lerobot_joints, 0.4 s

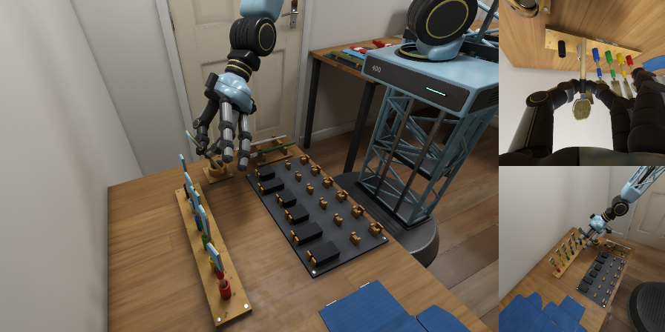R joints 37 40 39 121 -33 -11 -87, 777 57 162, 61 37 -69, -38 91 16, 6, tips 0 -14 175, 30 97 176, 0 15 178, -30 107 171. Torso joints 492. Camera 861 539 495, -28 -72 -64, -92 40 -4
{"j1.pos": 37.0, "j2.pos": 39.6, "j3.pos": 39.4, "j4.pos": 121.1, "j5.pos": -32.9, "j6.pos": -11.3, "j7.pos": -86.9, "grip.pos": 4, "thumb_x.pos": 0.0, "thumb_y.pos": -14.0, "thumb_z.pos": 175.3, "index_x.pos": 30.3, "index_y.pos": 96.8, "index_z.pos": 176.0, "middle_x.pos": 0.0, "middle_y.pos": 14.9, "middle_z.pos": 177.8, "ring_x.pos": -30.3, "ring_y.pos": 107.4, "ring_z.pos": 170.7, "t1.pos": 491.6}

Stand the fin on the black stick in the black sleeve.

{"j1.pos": 35.9, "j2.pos": 45.3, "j3.pos": 34.4, "j4.pos": 120.5, "j5.pos": -34.9, "j6.pos": -32.2, "j7.pos": -95.7, "grip.pos": 0, "thumb_x.pos": 0.0, "thumb_y.pos": 7.8, "thumb_z.pos": 164.3, "index_x.pos": 30.3, "index_y.pos": 96.4, "index_z.pos": 176.1, "middle_x.pos": 0.0, "middle_y.pos": -21.1, "middle_z.pos": 157.8, "ring_x.pos": -30.3, "ring_y.pos": 107.7, "ring_z.pos": 170.6, "t1.pos": 492.0}
